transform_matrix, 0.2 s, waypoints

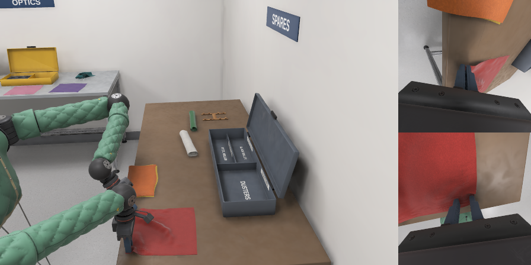R 710 -295 814, 0 0 -100, 0 -100 0, 24. L 699 -81 819, 56 -14 -81, 82 0 57, 2. Base. Camera 928 -1254 1686, 4 91 -42, 100 -5 -2
right matrix: 1.000 0.003 -0.005 0.710 0.003 -1.000 0.000 -0.295 -0.005 0.000 -1.000 0.814; gripper: 0.024
left matrix: 0.083 0.821 0.565 0.699 0.990 -0.001 -0.144 -0.081 -0.118 0.571 -0.812 0.819; gripper: 0.002
base: 0.000 0.000 0.000

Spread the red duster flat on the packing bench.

right matrix: 1.000 0.004 -0.004 0.709 0.004 -1.000 -0.001 -0.304 -0.004 0.001 -1.000 0.813; gripper: 0.030
left matrix: 0.083 0.820 0.566 0.704 0.990 -0.004 -0.140 -0.081 -0.113 0.572 -0.812 0.822; gripper: 0.016
